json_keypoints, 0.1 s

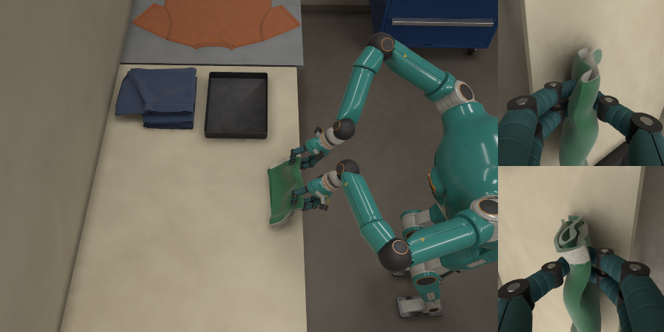R 628 -80 92, 60 -1 -80, -80 0 -60, 7, tips 0 -17 146, 12 7 148, -12 7 148. L 632 84 90, 59 0 -80, 80 -1 59, 7, tips 0 15 146, 12 -10 147, -12 -8 148. Base. Camera 791 1049 1651, 0 -58 -81, -100 0 0
{"right": {"points": [555.8, -79.1, 188.7, 638.2, -80.3, 100.5, 616.8, -80.4, 84.5], "thumb": [0.0, -17.2, 146.4], "index": [11.5, 6.7, 147.7], "middle": [-11.5, 6.7, 148.0]}, "left": {"points": [560.2, 83.7, 186.1, 642.4, 83.5, 97.7, 620.7, 83.7, 81.6], "thumb": [0.0, 15.3, 146.3], "index": [11.5, -10.0, 147.5], "middle": [-11.5, -7.5, 147.7]}, "base": [0.0, 0.0, 0.000]}

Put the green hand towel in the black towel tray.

{"right": {"points": [564.3, -78.6, 200.7, 644.1, -79.7, 110.5, 628.0, -79.8, 98.5], "thumb": [0.0, -4.1, 141.8], "index": [11.5, -3.2, 143.2], "middle": [-11.5, -3.5, 143.4]}, "left": {"points": [567.7, 83.9, 199.0, 647.2, 83.7, 108.6, 631.2, 83.8, 96.7], "thumb": [0.0, 2.8, 141.8], "index": [11.5, -0.4, 143.7], "middle": [-11.5, 2.3, 143.4]}, "base": [0.2, 0.0, 0.000]}
